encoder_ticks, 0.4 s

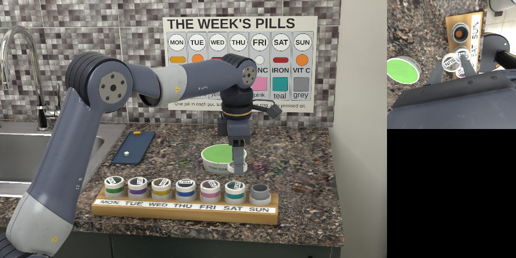R joints 39 38 56 0 85 -142, 478 -336 963, 1 0 -100, -98 -22 -1, 45. Torso joints 383. Base. Camera -657 -502 1535, 90 21 -39, 21 -98 -4
2492,2484,2684,2053,3021,435,45,383,0,0,2048

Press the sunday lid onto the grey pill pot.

2555,2517,2647,2050,3024,372,40,383,0,0,2048
